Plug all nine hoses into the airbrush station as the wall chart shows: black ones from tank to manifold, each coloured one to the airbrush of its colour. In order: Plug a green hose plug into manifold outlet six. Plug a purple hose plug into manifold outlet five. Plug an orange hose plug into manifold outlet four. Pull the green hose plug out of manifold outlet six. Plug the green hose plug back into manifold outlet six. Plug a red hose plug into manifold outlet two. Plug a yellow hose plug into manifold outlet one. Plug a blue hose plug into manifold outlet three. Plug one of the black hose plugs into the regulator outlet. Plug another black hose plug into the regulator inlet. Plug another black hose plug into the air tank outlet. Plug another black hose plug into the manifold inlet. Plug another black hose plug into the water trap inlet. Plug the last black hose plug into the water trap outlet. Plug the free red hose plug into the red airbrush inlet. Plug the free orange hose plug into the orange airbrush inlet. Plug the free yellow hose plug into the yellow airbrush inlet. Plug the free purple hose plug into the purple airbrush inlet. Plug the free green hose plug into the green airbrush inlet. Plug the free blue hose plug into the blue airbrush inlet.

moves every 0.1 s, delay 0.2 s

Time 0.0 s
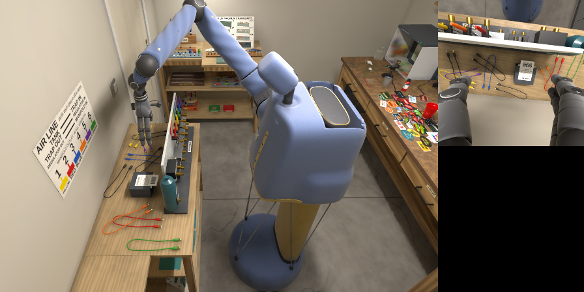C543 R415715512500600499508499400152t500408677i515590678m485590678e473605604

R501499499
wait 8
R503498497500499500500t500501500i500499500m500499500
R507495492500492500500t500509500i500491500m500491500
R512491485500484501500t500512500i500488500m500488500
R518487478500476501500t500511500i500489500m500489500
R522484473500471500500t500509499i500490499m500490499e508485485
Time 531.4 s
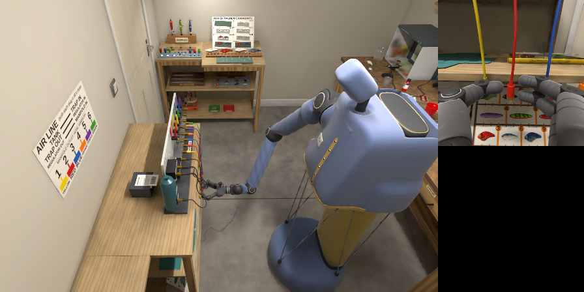C543 R467896559400502497497504600026t500475659i515523660m485524661e597815620

R501498499
Rt500500501
Rt500500501
hold
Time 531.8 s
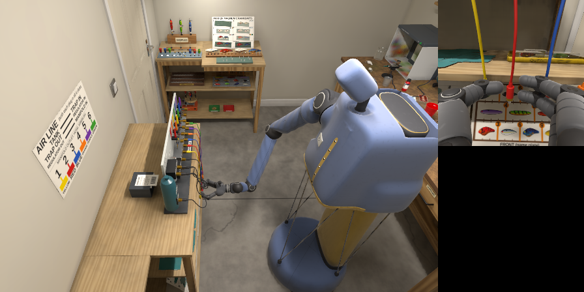C543 R467895559400508497497503600026t500475658i515523660m485524661e597812625

hold
hold
Rt500503500i500497500m500496500
Rt500505500i500495500m500494500
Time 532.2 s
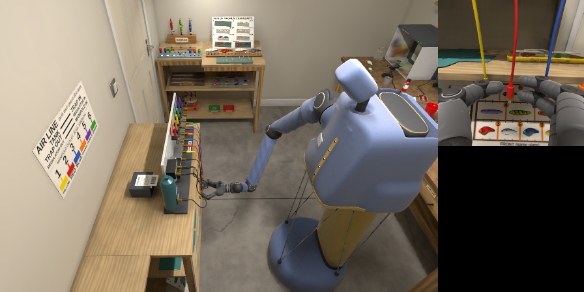C543 R467895559400508497497503600026t500475659i515523660m485524661e597812625

Ri500495500
Rt500504500i500495500m500494499
Rt500503500i500495500m500494499
Rt500503500i500495500m500495500
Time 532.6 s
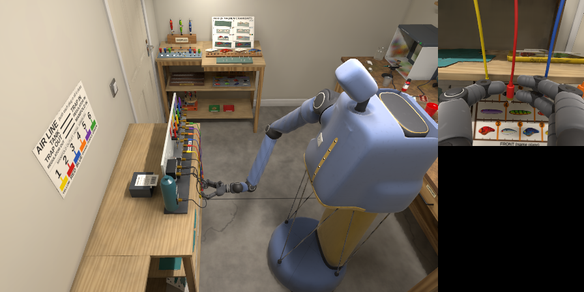C543 R467895559400508497497503600017t500479659i515519660m485519661e597812625

Rt500503500i500495500m500495500
Rt500499500i500495500m500499500
Ri500495500
Ri500494499m500501499
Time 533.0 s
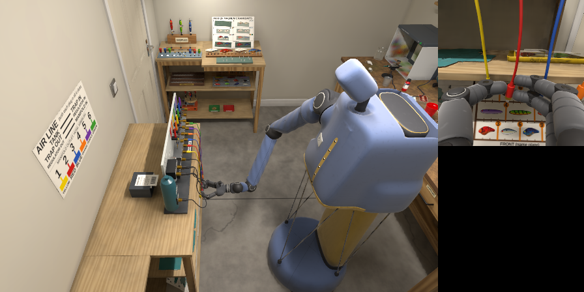C543 R467895559400508497497503600010t500482659i515514660m485514661e597812625

Ri500494499
Rt500502499i500499499m500499499
Rt500504498i500499499m500497499
Rt500505498i500499499m500496499
